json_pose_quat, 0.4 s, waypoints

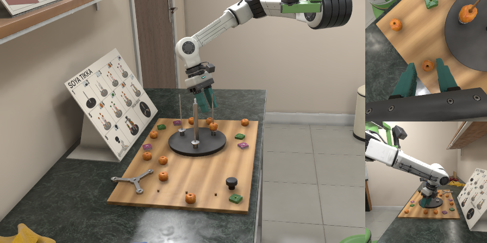R 705 -90 900, -35 19 -92, 49 87 0, 39. Base. Camera 475 1347 1494, 20 -89 -41, -98 -20 -6
{"arm": {"position": [0.705, -0.090, 0.900], "rotation": [0.197, -0.248, -0.947, -0.051], "gripper": 0.039}, "base": [0.000, 0.000, 0.000]}

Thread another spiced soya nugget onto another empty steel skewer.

{"arm": {"position": [0.706, -0.092, 0.849]}}
